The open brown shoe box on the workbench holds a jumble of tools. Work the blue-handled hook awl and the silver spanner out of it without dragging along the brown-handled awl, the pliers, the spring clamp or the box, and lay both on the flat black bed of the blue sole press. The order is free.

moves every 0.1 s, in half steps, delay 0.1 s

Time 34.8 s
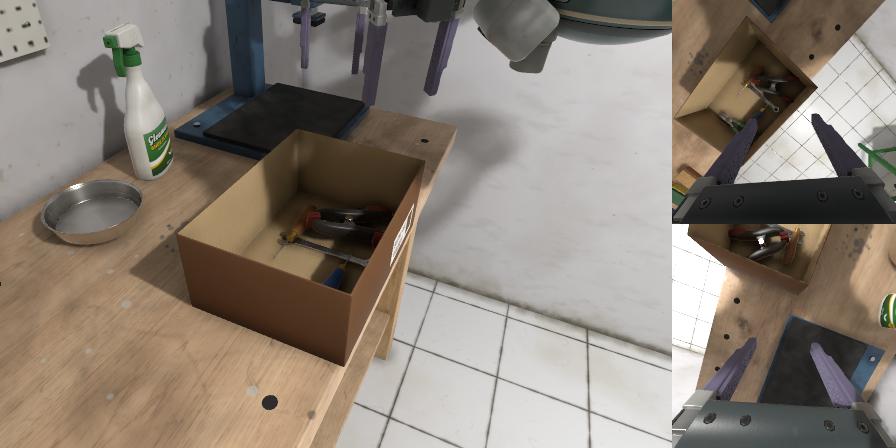C538 R502574450497599484401499513080e530530506 L524559385497599512591498541080e568507342

hold
R500500487498502501500 L502500487498498501500
R503500466 L506500465497494503500
R504498434494506502500 L514500435493490506500
R505498409493508504500 L519500409490488507500
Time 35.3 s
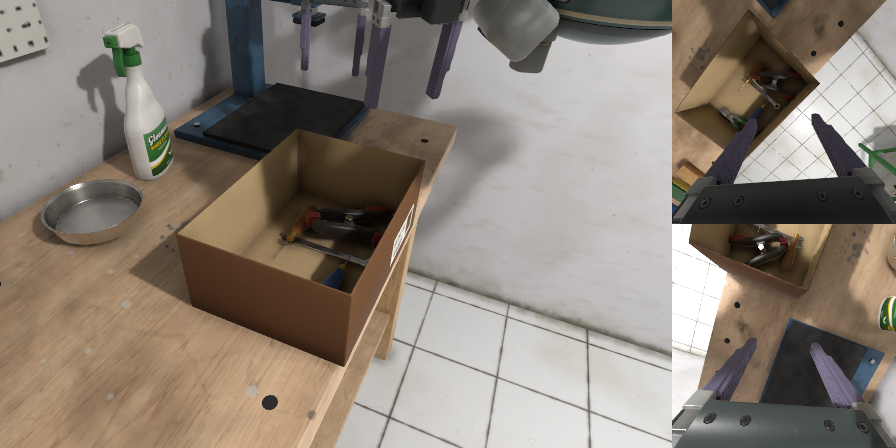C538 R502574446496599484401499514080e529531504 L524559381495599510590500543080e569507340

R505498390491510505500 L525500393486484510500
R506498386491510505500 L525500386486484510500
R506496386489510505500 L525500386486484510500e568518455
R506496386489510505468 L525500386486484508500e565514464
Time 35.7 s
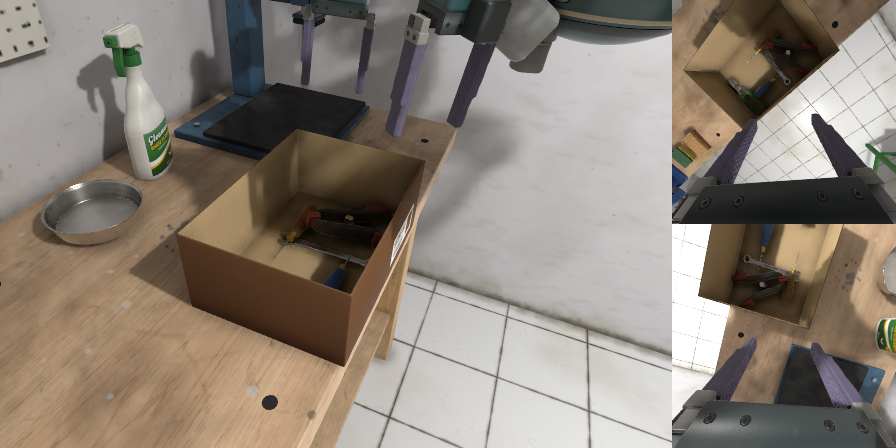C538 R503574425492597479402497521080e523534490 L529559360488599502585510551080e581507331

R507498383488510503500 L524502384486482508500
R507498383488510503500 L524500384486482510500
R506496386488510503500 L525498386486484510500
R506496384488510503500 L524500384486484510500
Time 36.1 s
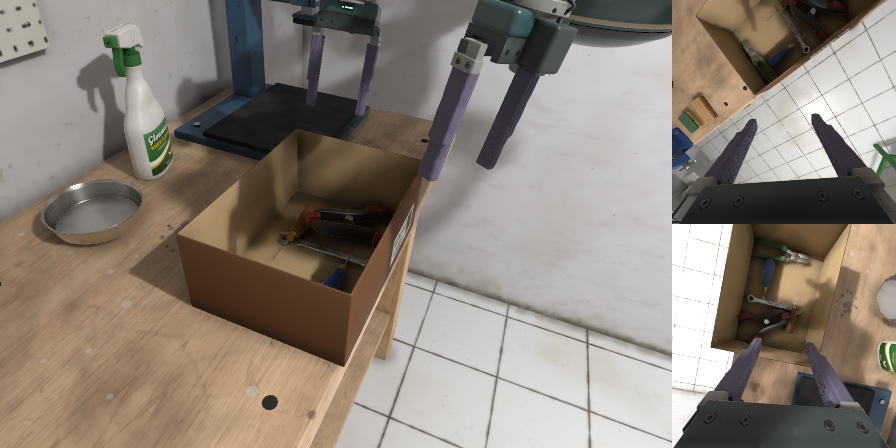C538 R504573403488596473404496528061e521536473 L533559338482598492578520559080e594509324

R506496384488510503500 L524500384486484508500
R506496384487510504500 L523500387486482508500
R507498388487510506500 L522500404488484508500
R505498388488510503500 L517500424490488507500
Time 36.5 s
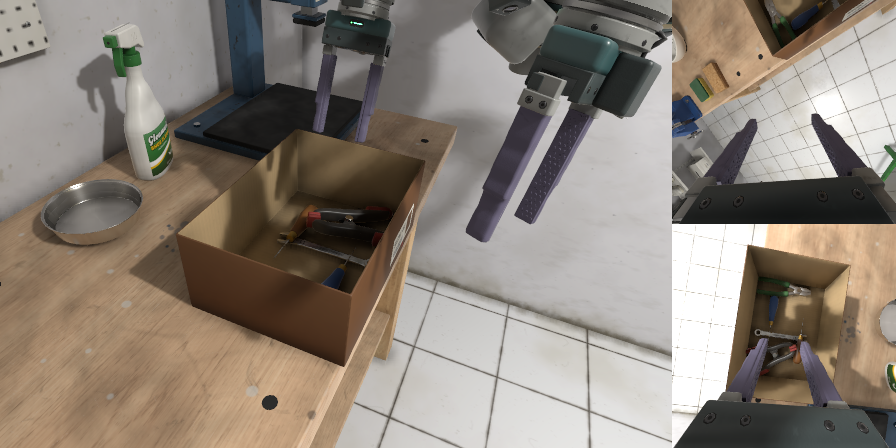C538 R505573381484593467406496534048e523534455 L538559317477596481570530565080e605511321

R505498403490508503500 L509500454493494504500
R503498424492506502500 L504500478
R501500454494504502500
hold
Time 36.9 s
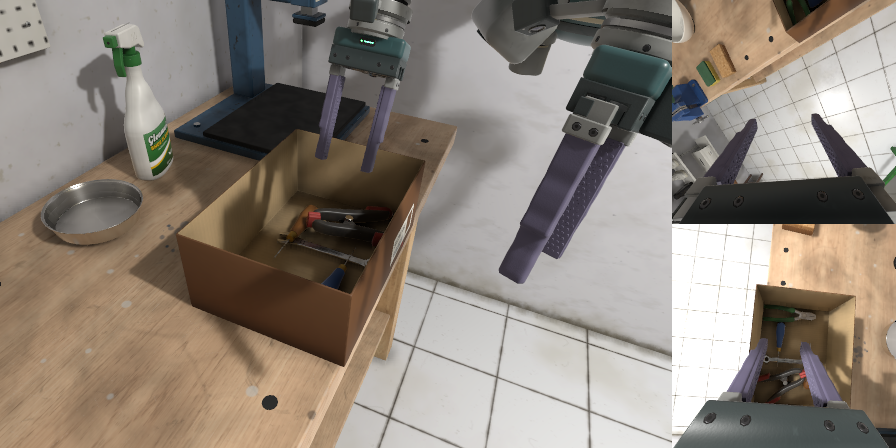C538 R506573364481591464408496539048e530529440 L540559308476594476566534567080e609511321

R498500494
hold
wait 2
R500508500 L500508500
R500522500e502524501 L500522500e502516499
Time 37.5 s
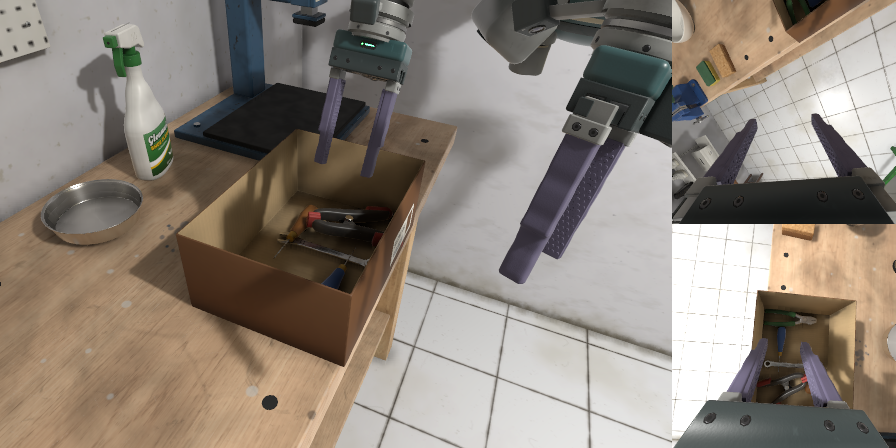C538 R506573362481591463408497540048e531529438 L540559308476594476566534567080e609511321

R500538500e502542501 L500538500e502536499
R501552502e501556502 L500552500e502552499
R500560500e501558502 L500562500e502558499
R500562500e501558502 L500562500e502556499
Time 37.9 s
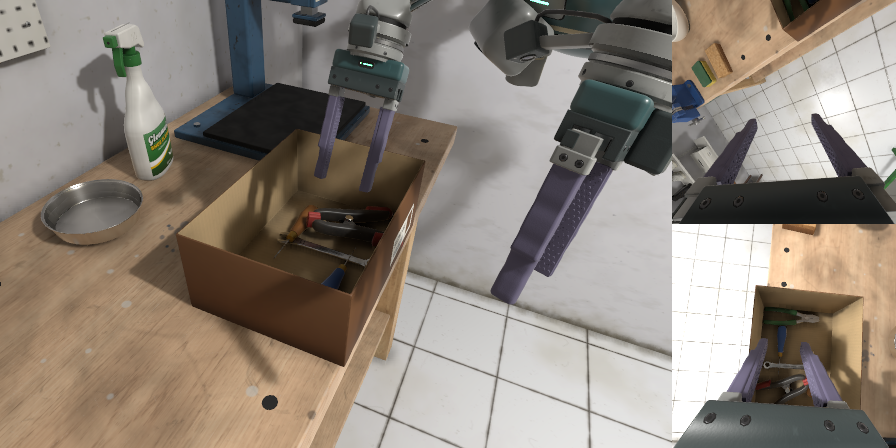C538 R506579362481591463408497540048e531535438 L540565308476594476566534567080e609517321

R500560500e501556502 L500558500e502554499
R500554500e501554502 L500552500e502552499
R500552500e501554502 L500552500e502552499
R500550500e500552500 L500550500e502552499
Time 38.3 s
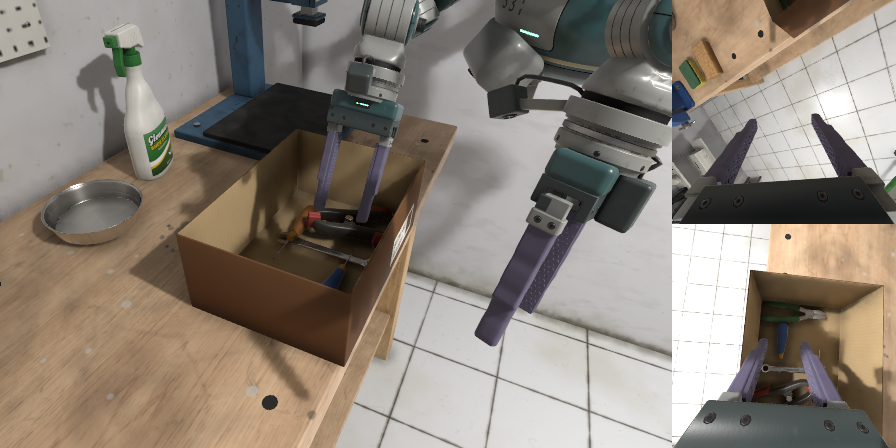C538 R506591362481591463408497540048e531546438 L540577308476594476566534567080e609527321

R500550500e500552500 L500552500e502552499
R500548500e500550500 L500550500e502550499
R500544500e498548501 L500544500e500548500
R500534500e498540501 L500534500e500544500
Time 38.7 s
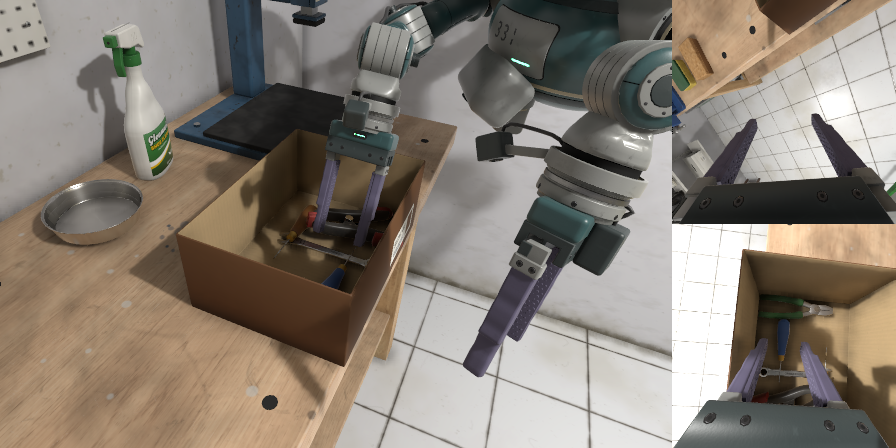C538 R506601363481591463408497540048e531556438 L540587308476594476566534567080e609537321

R500520500 Le500528500
R500506500 L500506500
hold
hold
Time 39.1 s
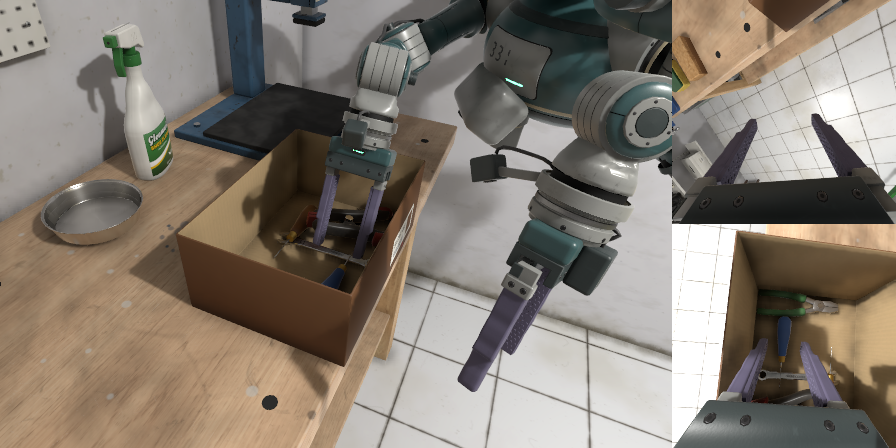C538 R506605363481591463408497540048e531561438 L540591308476594476566534567080e609543321

hold
hold
R496516495
R493534490
R491554484
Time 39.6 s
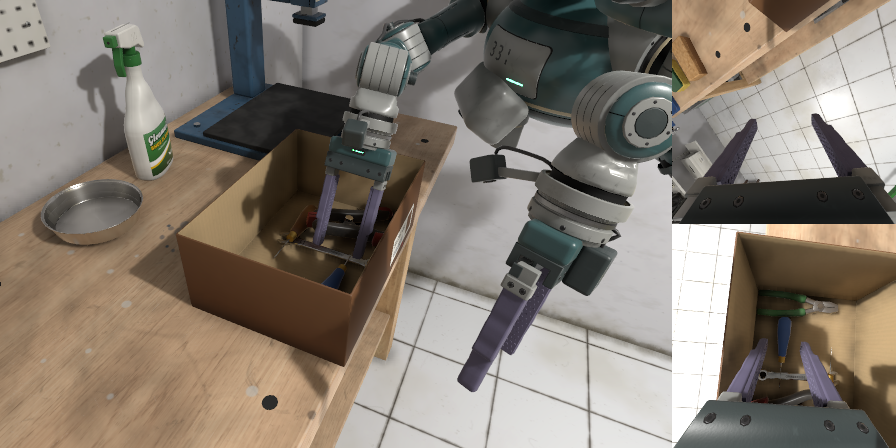C538 R506606362481591463408497540048e531561438 L540591308476594476566534567080e609543321

R490560480499500502500
R491556482
R492544486
R495534489
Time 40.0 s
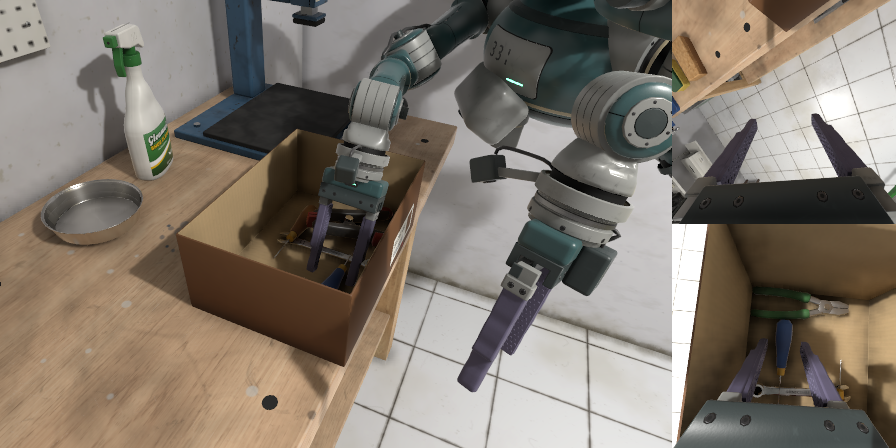C538 R504616359480591463408496540048e535563434 L540591308476594476566534567080e609543321

R495528491
R498518494
hold
R499502498
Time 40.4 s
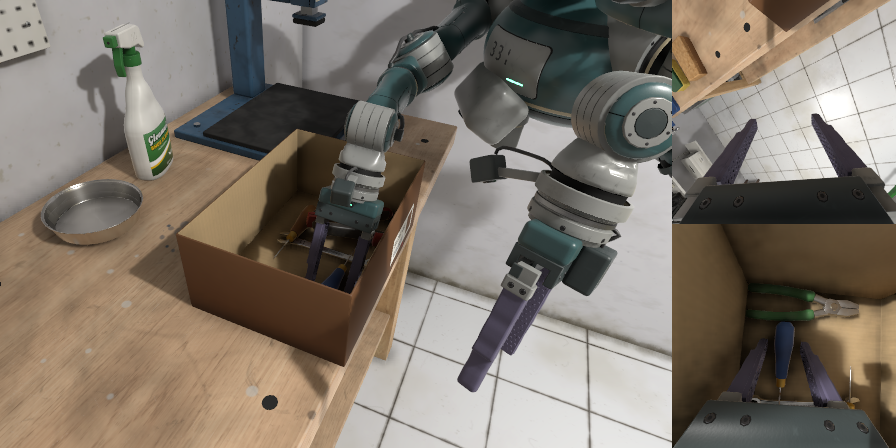C538 R503622357480590462408496540048e539562430 L540591308476594476566534567080e609543321

R500500500500500500460
R500500500500500500460
R500500500500500500460
hold
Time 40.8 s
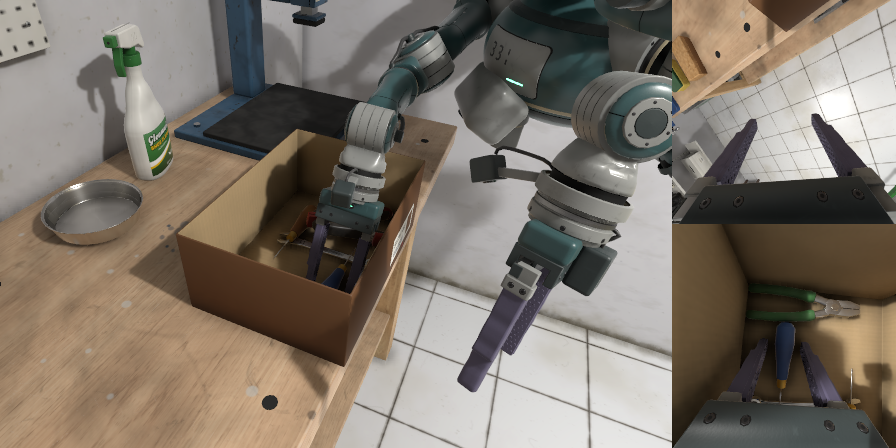C538 R503622357480590462408496540048e539562430 L540591308476594476566534567080e609543321

R500500500500500500460
R500500500500500500465
hold
hold
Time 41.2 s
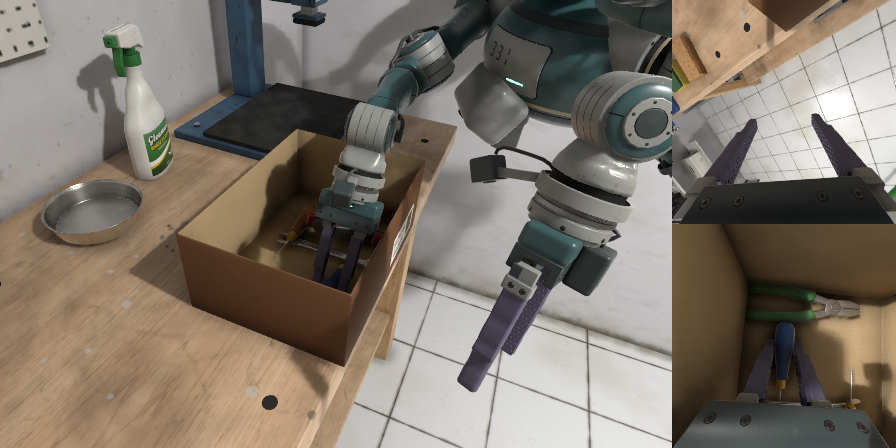C538 R503622357480590462408496540027e539562430 L540591308476594476566534567080e609543321

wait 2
R500478500
R498454501
R498428507
R496412516
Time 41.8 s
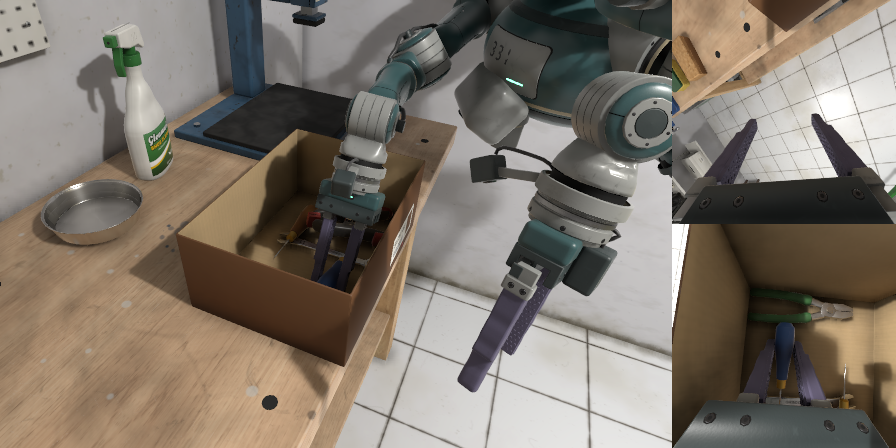C538 R503616357479590462408496540026e538561431 L540591308476594476566534567080e609543321

R495402526
R492396536
R493396542
R492400544
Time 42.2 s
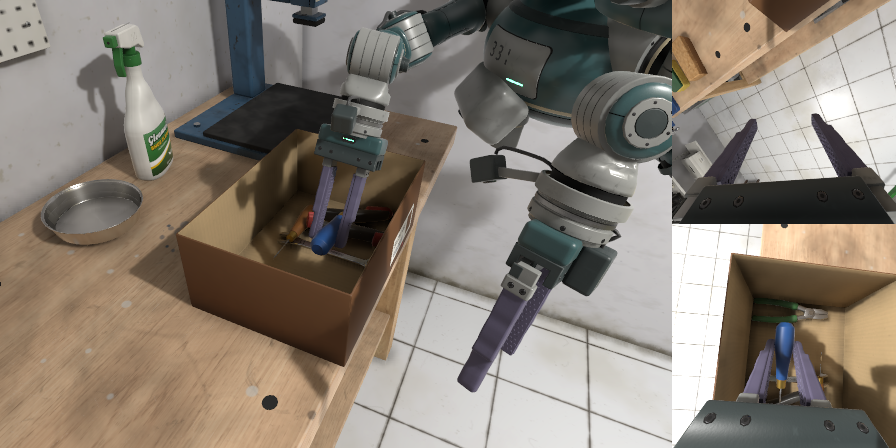C538 R502598362479590462408496540026e531557436 L540591308476594476566534567080e609543321

R494420535
R495442524e491478511
R498470513
hold
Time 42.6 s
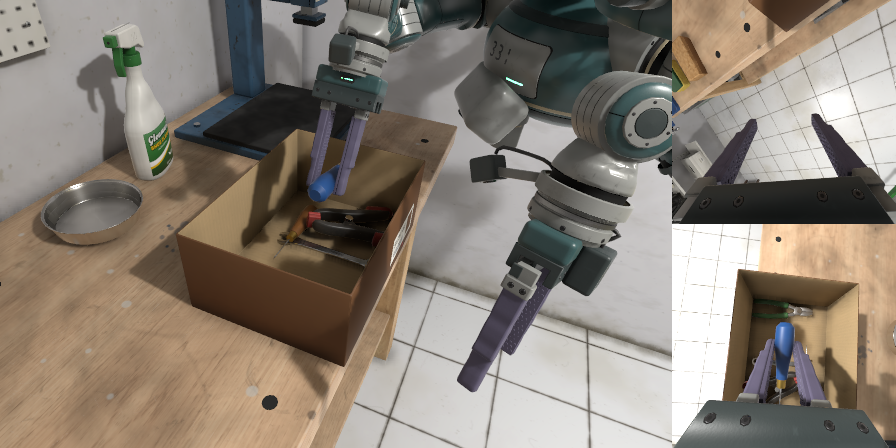C538 R501583369480590462408496540026e527551441 L540591308476594476566534567080e609543321

R501500502
R500500500
hold
R495500512500504500500
R489500534500510500500
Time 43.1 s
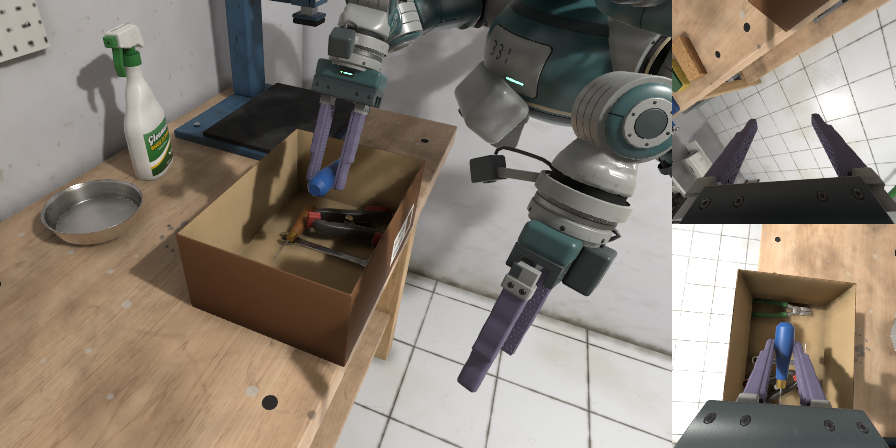C538 R501583369480590462408496540026e526550441 L540591308476594476566534567080e609543321

R479500564500520500500
R471500594499530498500
R468502610499536498500
R464502619499540498500
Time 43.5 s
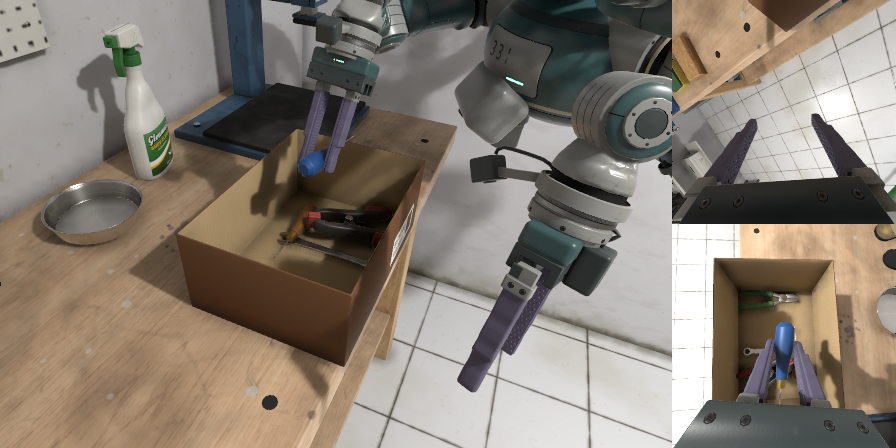C538 R497583382475590465415497553026e522554450 L540591308476594476566534567080e609543321

R462502619502540499500e478502594
R463504621501540498500e482490601
R465506621501540498500e489486599
R465508621501540498500e499490596
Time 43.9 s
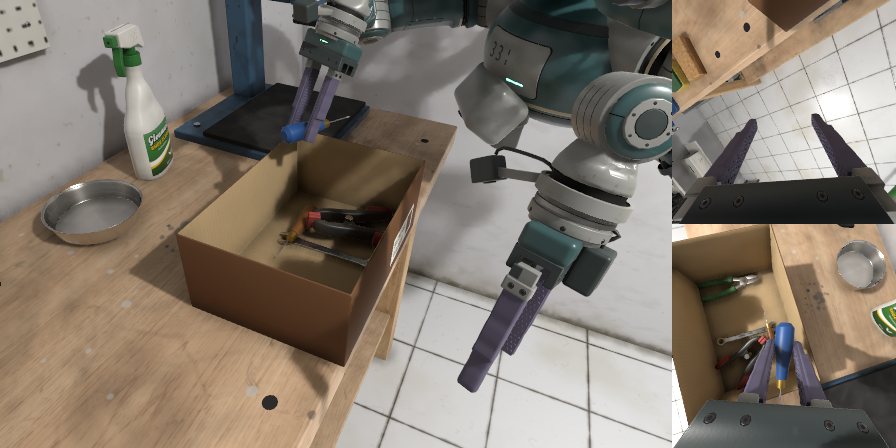C538 R490583405467590472431497573026e518556468 L540591308476594476566534567080e609543321

R464512619502542499500e506498586
R463514617502542499500e513504580
R465518615500542500500e518506574
R466520612500542500500
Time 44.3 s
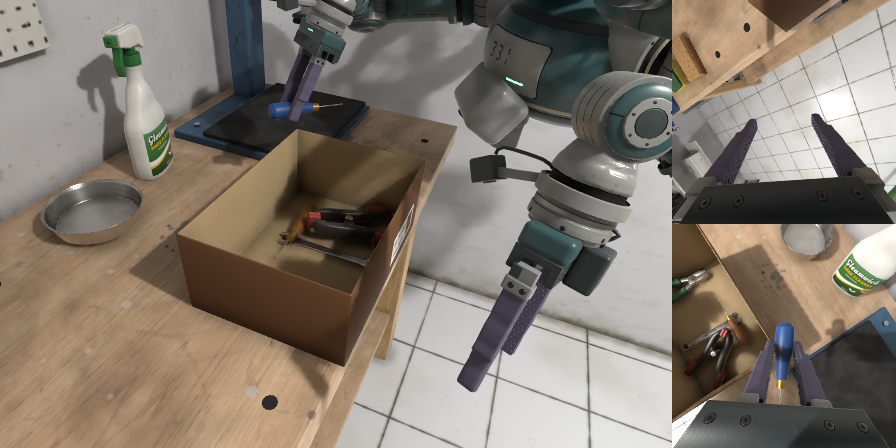C538 R483585428461590482454498589026e519555485 L540591308476594476566534567080e609543321

R468526610502542499500
R468528605502542499500
R469530601502542499500
R468534603502542501500
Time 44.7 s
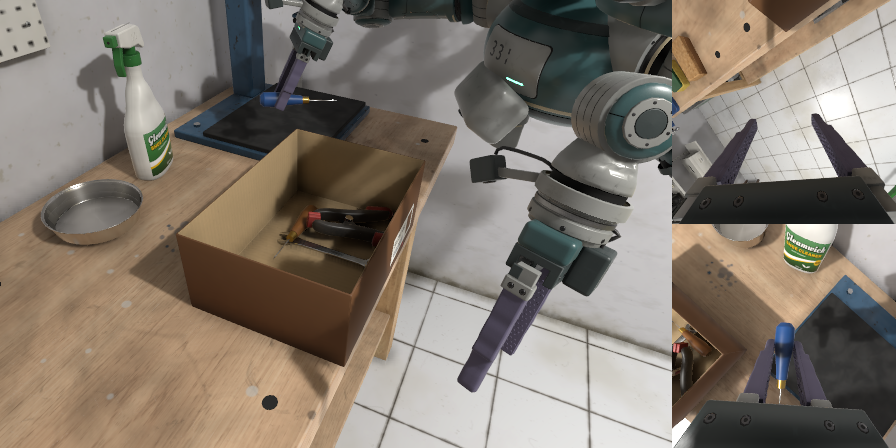C538 R477590448458591494480498598026e523556498 L540591308476594476566534567080e609543321

R469536601502542499500
R471538600502542499500
R472546596500540500500
R472562589501538502500
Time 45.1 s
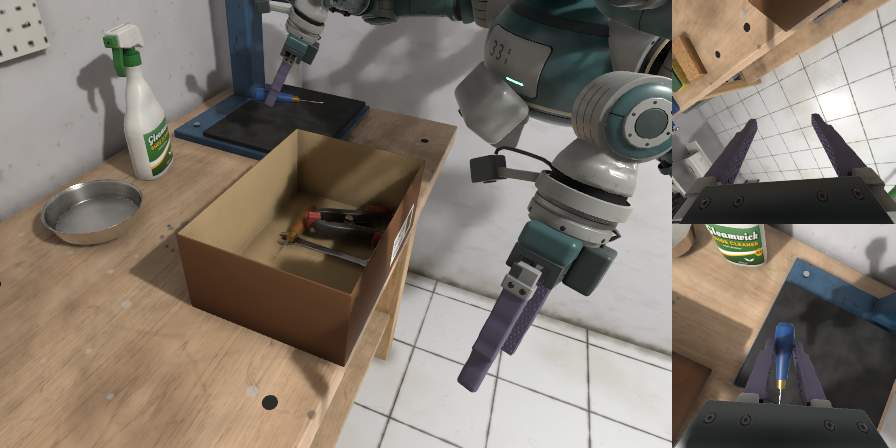C538 R471598468458591506508497600026e528557506 L540591308476594476566534567080e609543321

R478570569502528501500
R490568536
R498556509500504500500
R500544500
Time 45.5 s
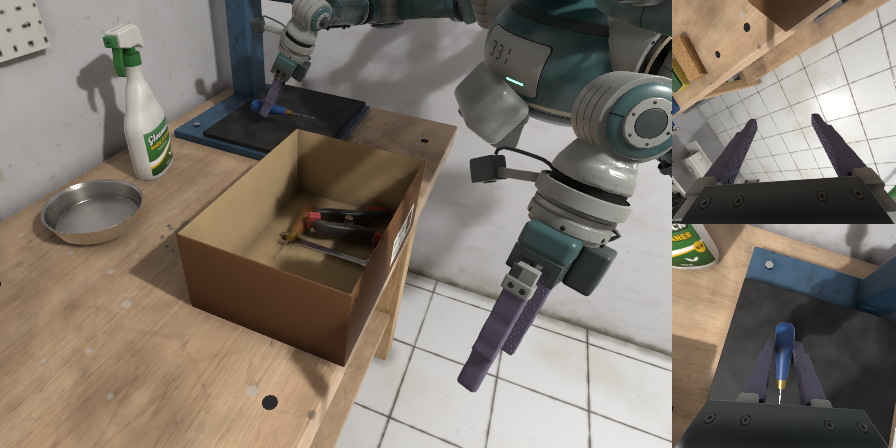C538 R468610479459590513523496597026e532560510 L540591308476594476566534567080e609543321

R499526498500500500518
R499512498
hold
hold
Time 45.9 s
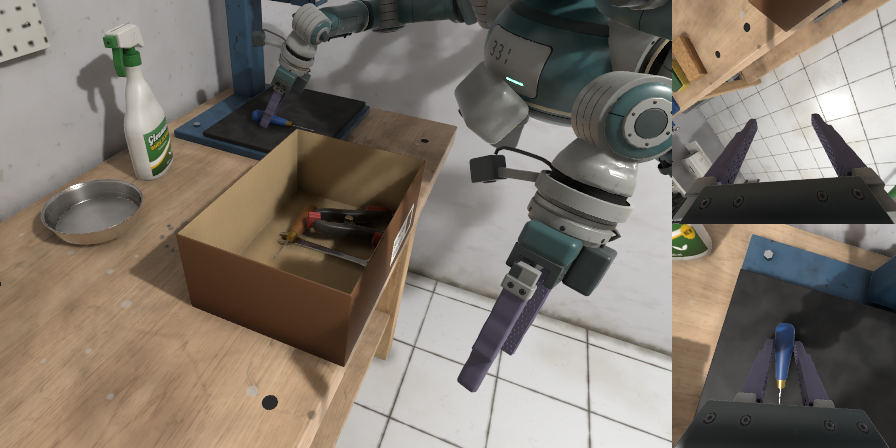C538 R468615479460590513523496597034e532562510 L540591308476594476566534567080e609543321

hold
hold
hold
hold
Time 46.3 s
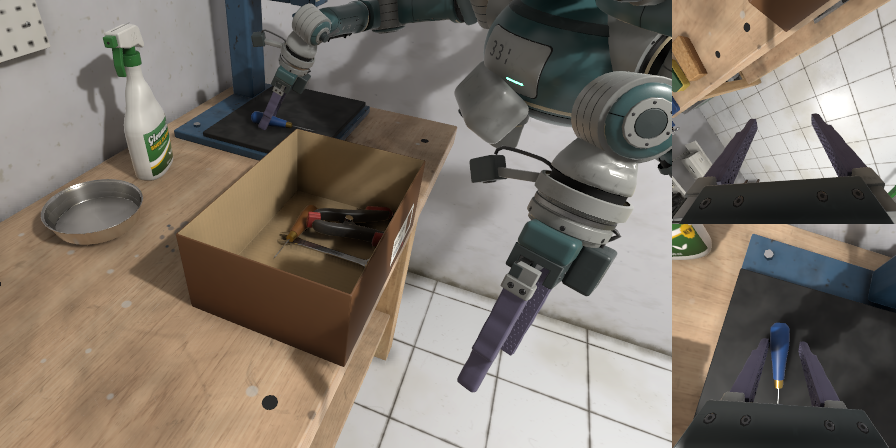C538 R468615479460590513523496597044e532562510 L540591308476594476566534567080e609543321

hold
hold
hold
hold
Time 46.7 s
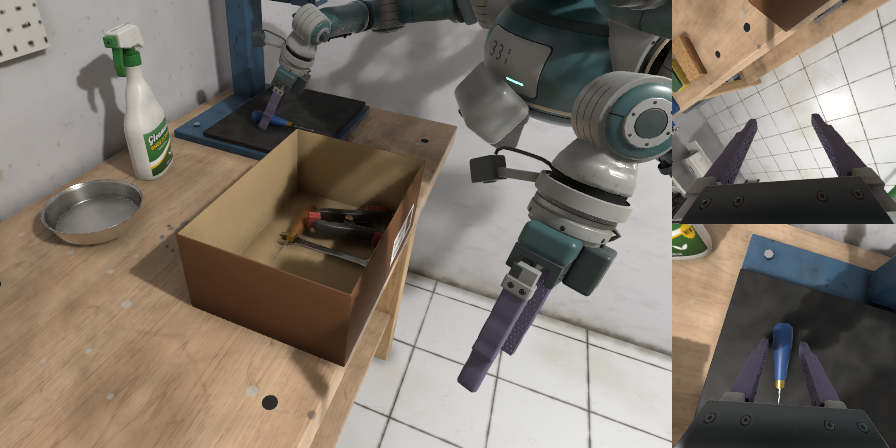C538 R468615479460590513523496597044e532562510 L540591308476594476566534567080e609543321

R504478499
R507452496
R514428477496500499500
R520422455493500498500
R527434423488500495500
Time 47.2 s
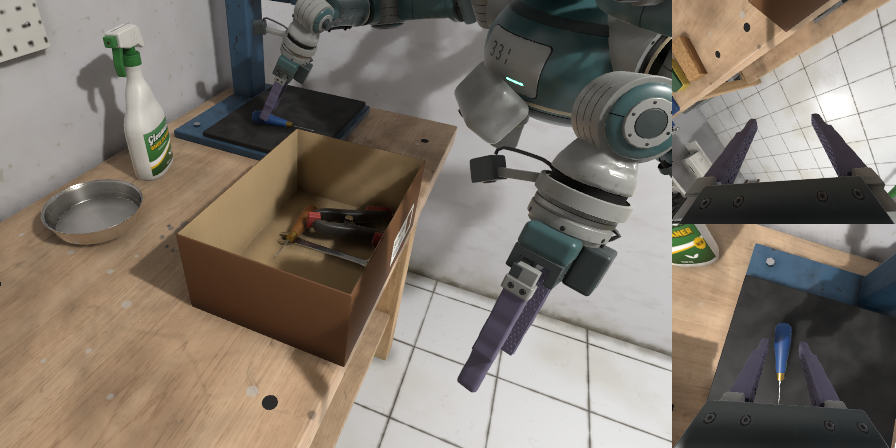C538 R469607477460591513523497597044e532560510 L540591308476594476566534567080e609543321

R532448403484500494500 L500500500
R535460392481500493500
R536462389481500493500e467492445
R536462387481498493500e467476443
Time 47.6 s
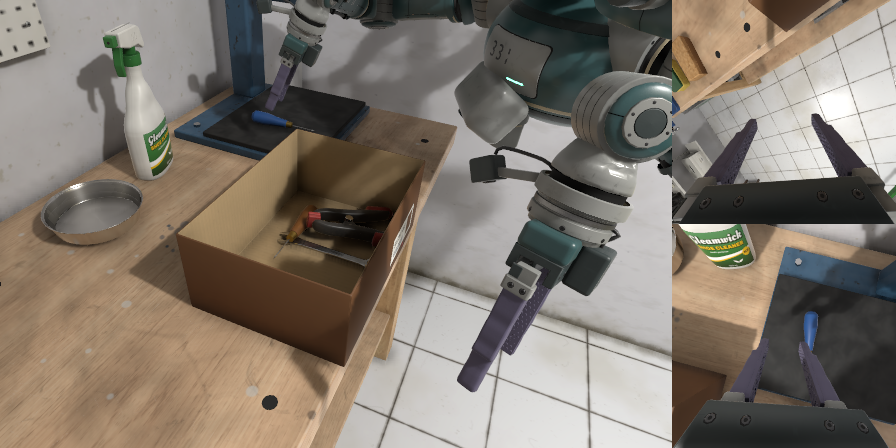C538 R475596461462593504523505597044e526559503 L540591308476594476566534567080e609543321

R534462388483498492500e469466443
R536466389483500492500e472462441
R536470389485500492477e476470432
R538474387488502493500e481470427
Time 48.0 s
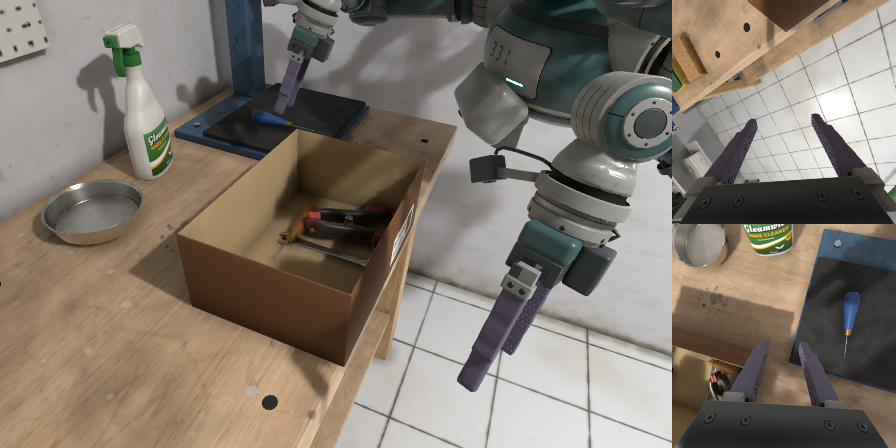C538 R482589439467594494523515596044e520553491 L540591308476594476566534567080e609543321

R538478387490502493500e484470417
R538482387492502494500e490472415
R536488389494504493500
R538492389496504493500
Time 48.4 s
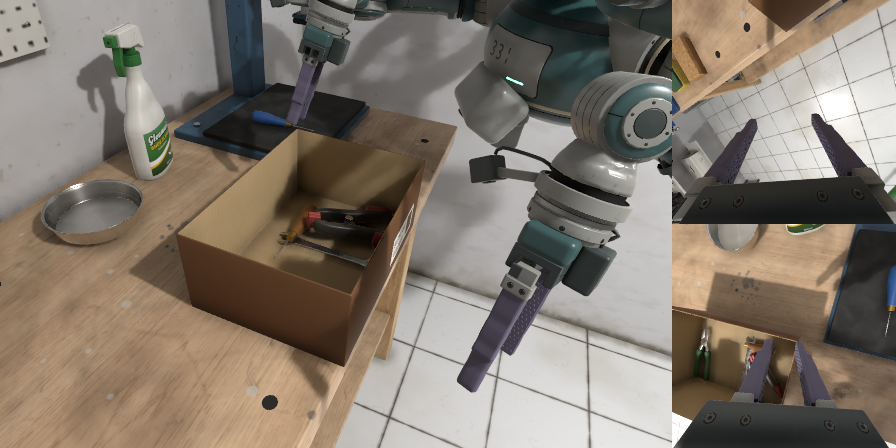C538 R489585418471595488525520595028e517548476 L540591308476594476566534567080e609543321

R538496389500506494500
R539506391502506493500
R544516393505506494500
R547534403507506494500
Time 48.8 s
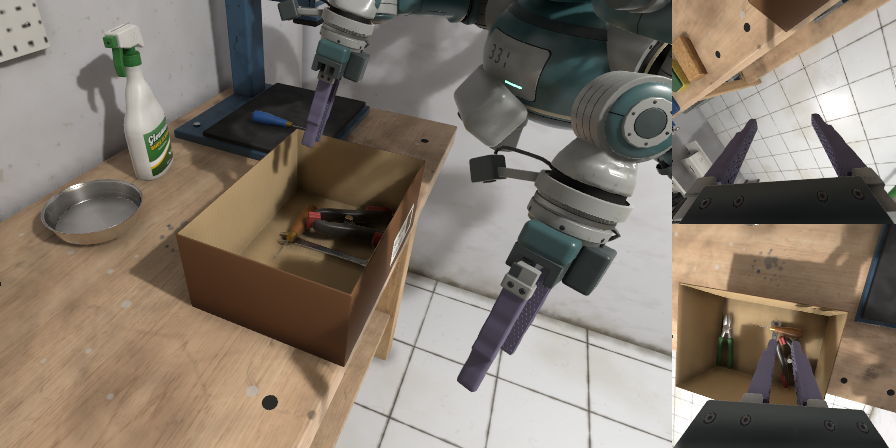C538 R496584396475596489530518594021e520544455 L540591308476594476566534567080e609544321

R551552416511508495500
R552576441513508496500
R548588465516508497500
R537582485514506498500
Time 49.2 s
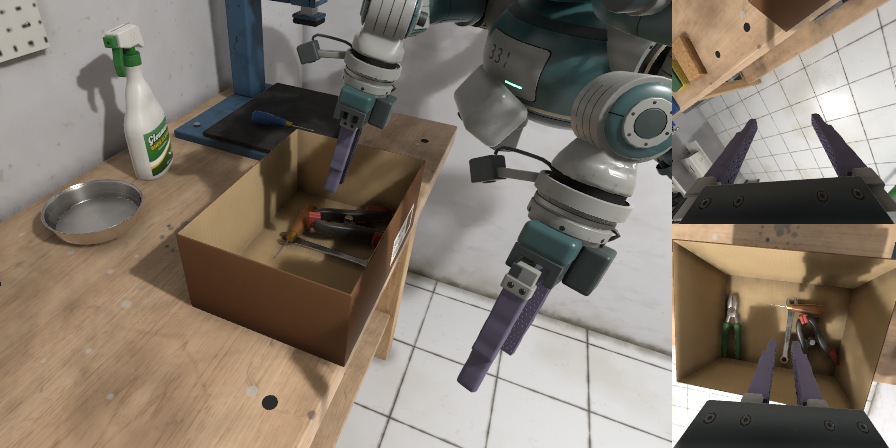C538 R505593380478597497535511593021e530545435 L540591308476594476566534567080e609544321

R527562492510504497500
R513532496
R504512499
R500502500500500500500
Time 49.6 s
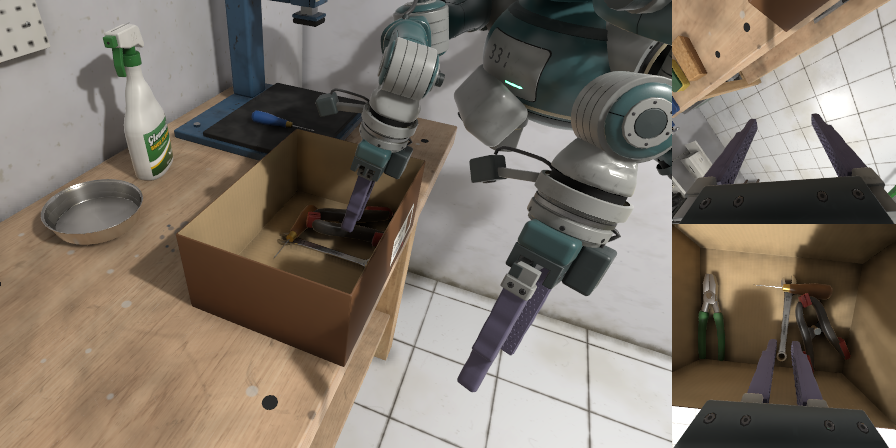C538 R511605378479598505538503592021e536550429 L540591308476594476566534567080e609544321

hold
hold
hold
R496516501
R490534503500502500500
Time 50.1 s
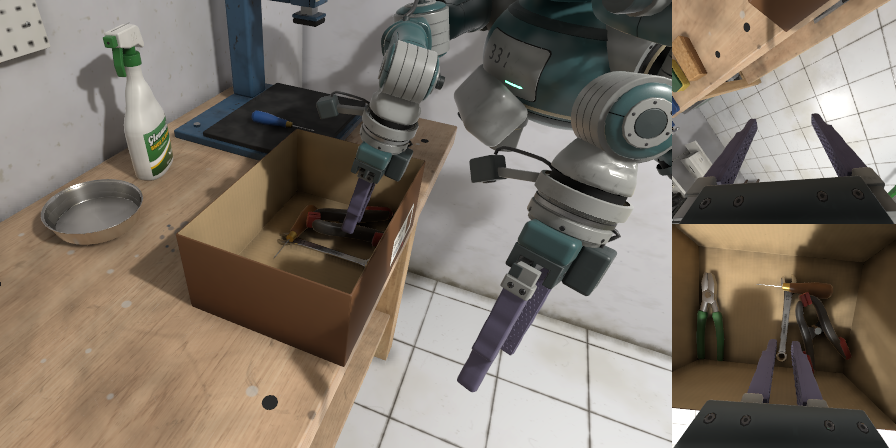C538 R511606378479598505538503592021e536550429 L540591308476594476566534567080e609544321

R485554506500504500500
R484562509500504500500
R486558508
R489546505
